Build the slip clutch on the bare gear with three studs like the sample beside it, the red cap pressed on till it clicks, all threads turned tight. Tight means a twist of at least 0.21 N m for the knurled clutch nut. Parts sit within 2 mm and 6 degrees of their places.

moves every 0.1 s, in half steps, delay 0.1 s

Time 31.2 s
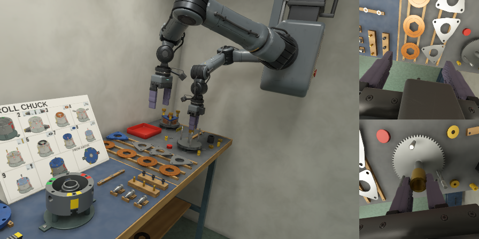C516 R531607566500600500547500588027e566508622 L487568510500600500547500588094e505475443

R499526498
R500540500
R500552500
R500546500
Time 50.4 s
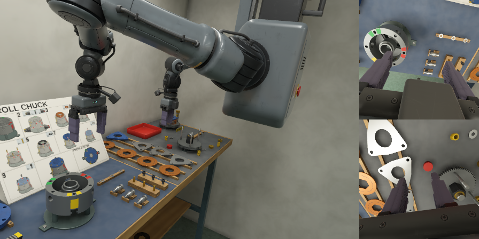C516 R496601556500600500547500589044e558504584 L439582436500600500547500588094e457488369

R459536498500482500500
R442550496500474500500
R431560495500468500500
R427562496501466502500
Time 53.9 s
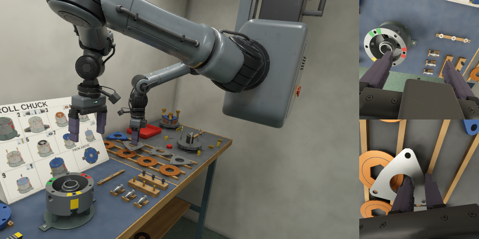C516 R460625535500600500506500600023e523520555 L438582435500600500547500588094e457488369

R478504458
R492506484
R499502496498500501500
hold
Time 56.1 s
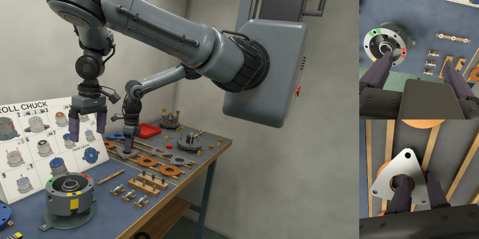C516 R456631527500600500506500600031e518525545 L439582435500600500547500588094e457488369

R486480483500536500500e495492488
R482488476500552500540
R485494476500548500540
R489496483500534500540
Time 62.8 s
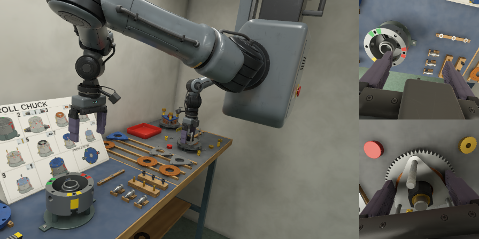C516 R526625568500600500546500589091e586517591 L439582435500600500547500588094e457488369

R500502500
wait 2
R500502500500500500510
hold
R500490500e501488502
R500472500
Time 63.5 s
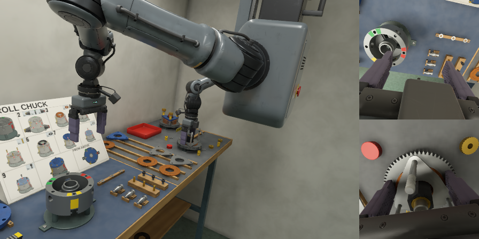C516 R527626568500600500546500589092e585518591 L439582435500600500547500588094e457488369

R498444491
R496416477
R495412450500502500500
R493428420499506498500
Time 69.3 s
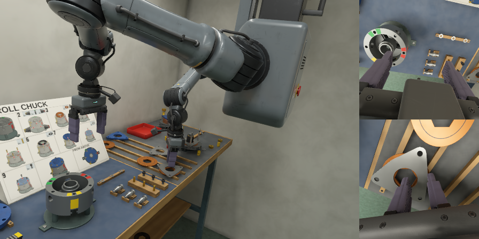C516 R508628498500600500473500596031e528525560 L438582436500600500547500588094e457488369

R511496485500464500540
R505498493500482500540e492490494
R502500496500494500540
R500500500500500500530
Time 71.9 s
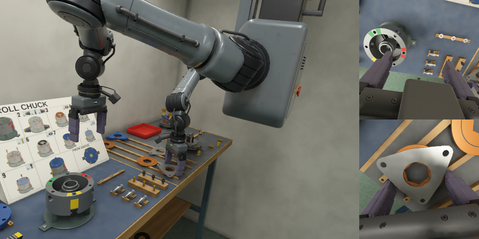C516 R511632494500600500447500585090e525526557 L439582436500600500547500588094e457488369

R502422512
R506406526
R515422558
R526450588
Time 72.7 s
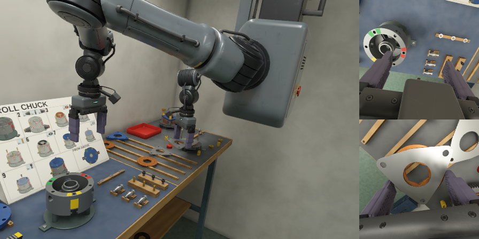C516 R518608518500600500447500585090e546507578 L439582436500600500547500588094e457488369

R534474607
R531474607
R530474608
R531476607e609490516
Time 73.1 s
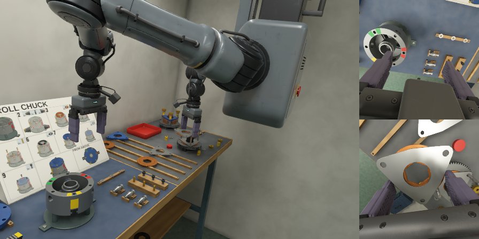C516 R525603542500600500447500585090e573504589 L439582436500600500547500588094e457488369

R533482605e596492506
R529492598e585504502
R520514564
R509532529
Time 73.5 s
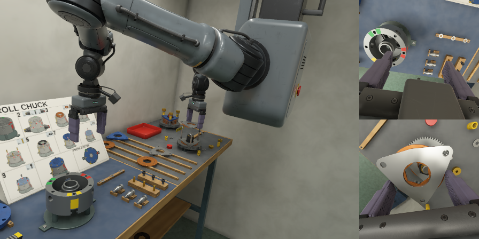C516 R532600565500600500447500585090e595503591 L439582436500600500547500588094e457488369

R499524508
hold
R498498501
hold
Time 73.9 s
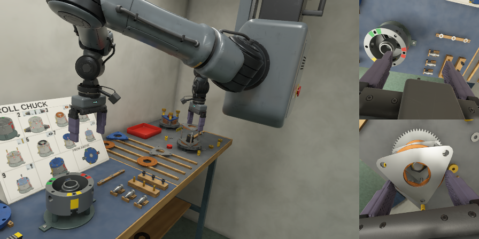C516 R534605568500600500447500585090e596505591 L439582435500600500547500588094e457488369

hold
hold
R499496498
hold
R497498500
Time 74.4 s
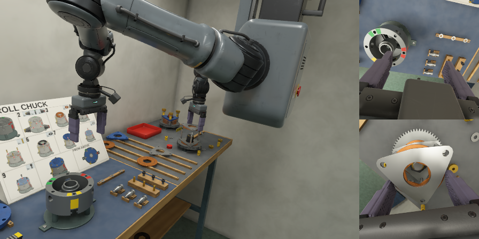C516 R533605568500600500447500585090e596505591 L439582435500600500547500588094e457488369

hold
hold
hold
R500506500
R500516500
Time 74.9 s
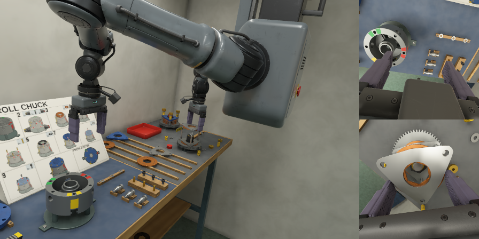C516 R533605568500600500447500585090e596505591 L439582435500600500547500588094e457488369

R501518502
R501518502
R498530501
R499542498
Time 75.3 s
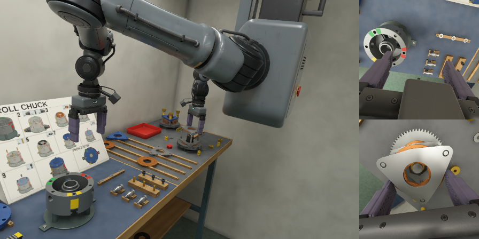C516 R533609568500600500447500585090e595507591 L439582435500600500547500588094e457488369

R500534500
R500522500e497518500 Le500500500
R498524501
R500532500
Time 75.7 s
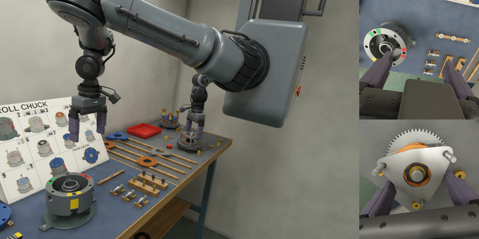C516 R533617568500600500447500585090e592510591 L439582436500600500547500588094e457488369

R500532500
R500524500
R500512500
hold
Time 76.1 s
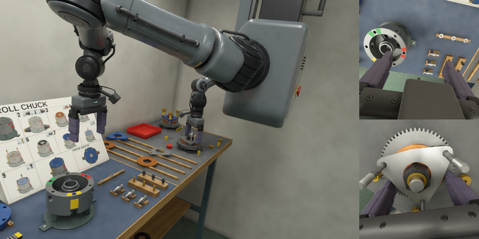C516 R533624568500600500447500585090e590513591 L439582435500600500547500588094e457488369

hold
R500500500500500500510
hold
R500496500
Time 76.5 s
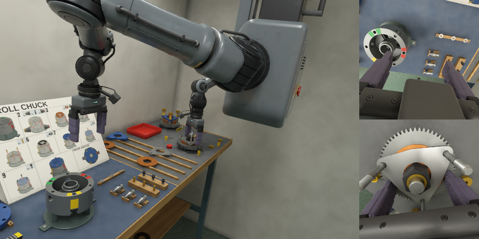C516 R533624568500600500447500585090e590514591 L439582436500600500547500588094e457488369

R500480500
R498456501
R498424501
R497402497500500500460
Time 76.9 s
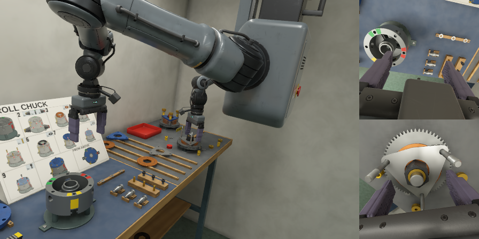C516 R533617568500600500447500585094e592512591 L438582436500600500547500588094e457488369

R478412477499506498460
R454442455499514498460e445468499
R433486436500520500460e404480494
R423522426500524500460e382504486
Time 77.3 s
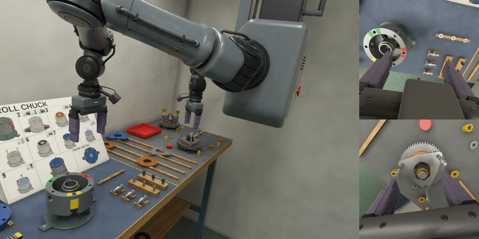C516 R526601562500600500453500588070e590505591 L439582436500600500547500588094e457488369

R419538419499526498471e374520477
R419540419500526500500e381524469
R421540420500524500500e385526458
R423540423500524500500
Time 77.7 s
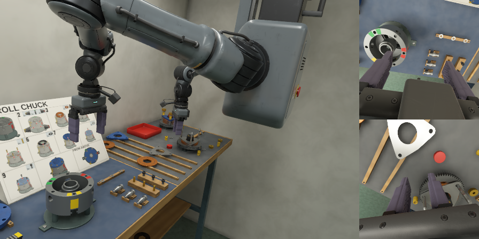C516 R509610544500600500471500596034e563508586 L438582436500600500547500588094e457488369

R428552432501522502500
R443564444501518502500
R467560467498510501500
R488548489498504501500
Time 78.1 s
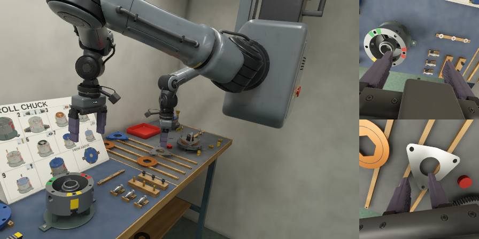C516 R495622530501600500485500599034e543517575 L438582435500600500547500588094e457488369

R498526501
R501508502
hold
hold
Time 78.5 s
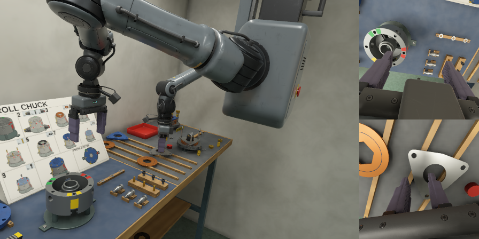C516 R494627530500600500486500599034e541521573 L438582436500600500547500588094e457488369

hold
R500500500
R500508500
R500520500
R500526500
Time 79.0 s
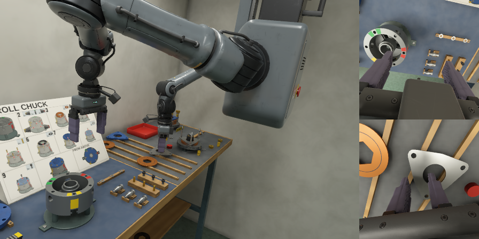C516 R494627530500600500486500599034e541521573 L439582436500600500547500588094e457488369

R500524500
R500516500500500500483
hold
hold
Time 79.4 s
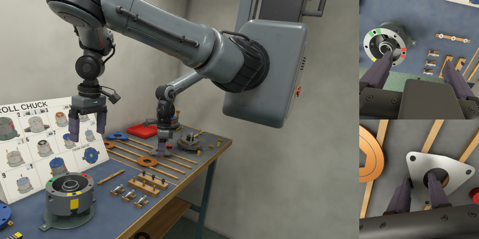C516 R494632530500600500486500599034e540524572 L439582436500600500547500588094e457488369

hold
hold
hold
R500492497500498500500
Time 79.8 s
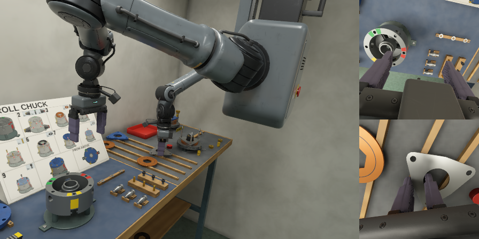C516 R494632530500600500486500599024e540524572 L439582436500600500547500588094e457488369

R498480491500492500490
R492474475500478500500
R486478449500458500500
R485484429500442500500e450480459
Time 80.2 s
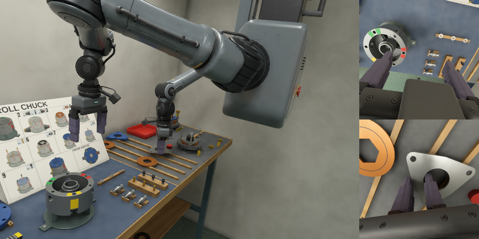C516 R493628526500600500474501597023e539522572 L439582436500600500547500588094e457488369

R483484423501434502500
R481484424501434502500
R483484426500436500500
R486490439500448500500
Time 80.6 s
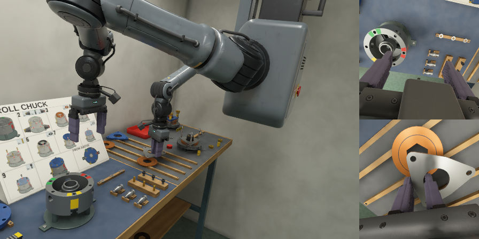C516 R489625509500600500431500573023e528519562 L439582436500600500547500588094e457488369

R491502461500466500500
R495508481500482500500
hold
R500500500
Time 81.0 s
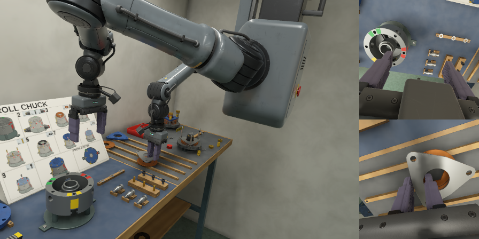C516 R487625501500600500416500555023e522518554 L439582435500600500547500588094e457488369

hold
R500500500
hold
R500502500
R500514500
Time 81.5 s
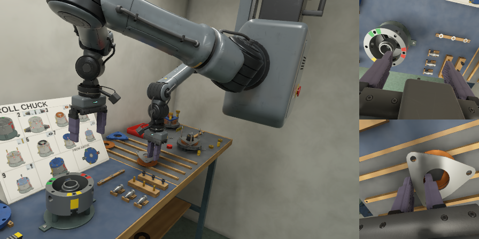C516 R487626501500600500417500555023e522518554 L439582436500600500547500588094e457488369

R499526498500498500500
R499524498
R500516500
R500508500
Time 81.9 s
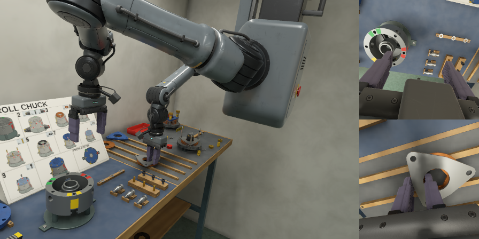C516 R487630501500600500416500554023e522521553 L439582435500600500547500588094e457488369

R500502500
hold
hold
R500500500500500500510
R500500500500500500508
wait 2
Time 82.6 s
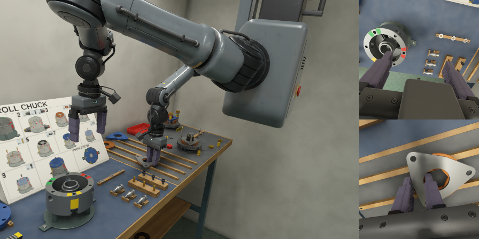C516 R487631501500600500416500554023e522522553 L439582436500600500547500588094e457488369

hold
hold
R500494503500504500500
R497482505500510500500
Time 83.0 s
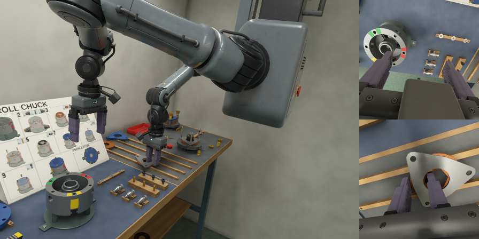C516 R487631501500600500416500554031e522522553 L439582436500600500547500588094e457488369

R493476514500526500500
R489484525500548500500
R490492529500554500540
R491496523500544500540
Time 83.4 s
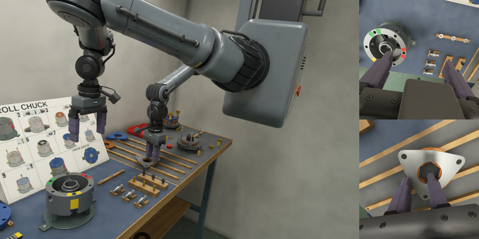C516 R486627504500600500429500571031e523521556 L438582436500600500547500588094e457488369

R493498514500526500540
R497498505500510500540
R500498500500502500540
R500500500500500500540
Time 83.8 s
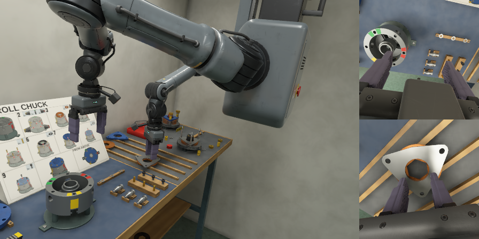C516 R485627508500600500447500585048e525522558 L439582436500600500547500588094e457488369

R500500500500500500531
hold
hold
hold
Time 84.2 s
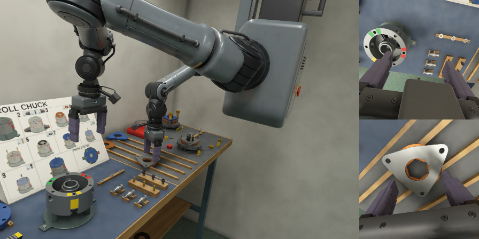C516 R485627508500600500447500585088e525522558 L439582436500600500547500588094e457488369

hold
R500512500
R500524500
R500528500
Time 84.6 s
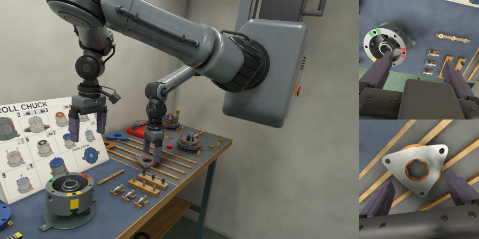C516 R485628508500600500447500585094e525522558 L438582436500600500547500588094e457488369

R500522500
R500512500
hold
hold
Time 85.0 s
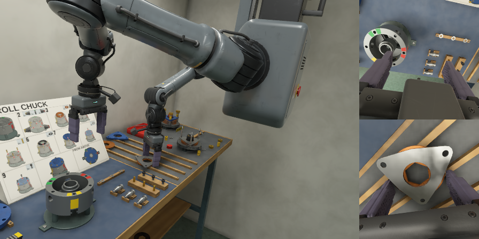C516 R485632508500600500447500585094e525525556 L439582436500600500547500588094e457488369

R500500500500500500489
hold
hold
hold
hold
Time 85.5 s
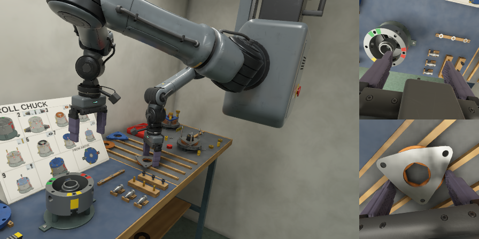C516 R485632508500600500447500585091e525525556 L439582436500600500547500588094e457488369

hold
hold
R500500500500500500490
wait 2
R500478500
R501454502
R508430516
R524418532
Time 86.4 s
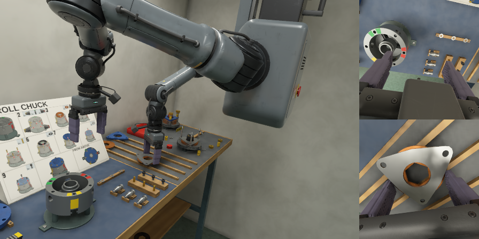C516 R485628508500600500447500585091e525522558 L439582435500600500547500588094e457488369

R545432557e550450560
R560456575e563460567
R568470584e580470571
R569472586e589476566 Le500502500
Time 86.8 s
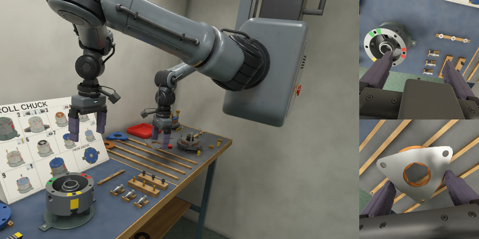C516 R494614519500600500447500585091e536512570 L438582436500600500547500588094e457488369

R566470586e594474560 Le500496500
R568470584e600478552
R568470584e604480544
R568470584e608484535
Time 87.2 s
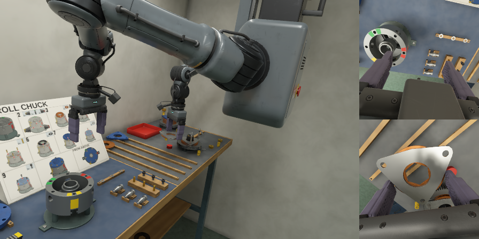C516 R509607538500600500447500585091e557507584 L438582435500600500547500588094e457488369

R568470584e611486527
R568472584e616490521
R566478583
R561488577
